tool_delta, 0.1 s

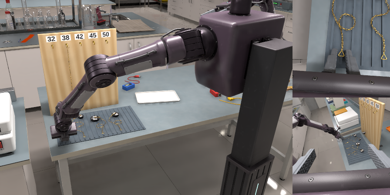R 299 233 1328, -90 34 -26, -21 17 96, 110. L -378 776 1086, -19 84 51, 94 0 35, 17. Base. Camera 1617, 1 45 89, 100 -2 0

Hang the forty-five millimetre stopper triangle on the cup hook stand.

R500500500500500500500 L500500500500500500495 B500500500
